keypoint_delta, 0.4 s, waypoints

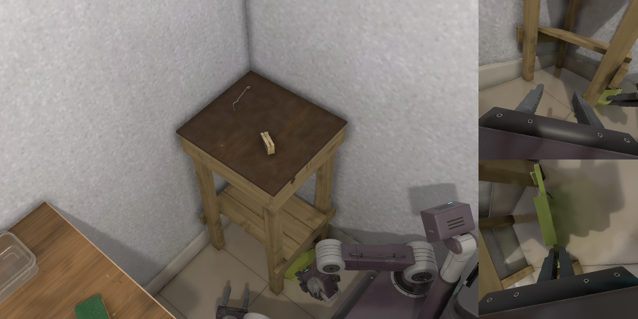R 96 1956 989, -34 71 61, 41 70 -58, 7. L -144 1865 885, 16 31 94, 99 0 -17, 60. Camera 2053, -6 77 63, 100 8 0

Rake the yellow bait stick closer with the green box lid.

R502498501504504497500498502
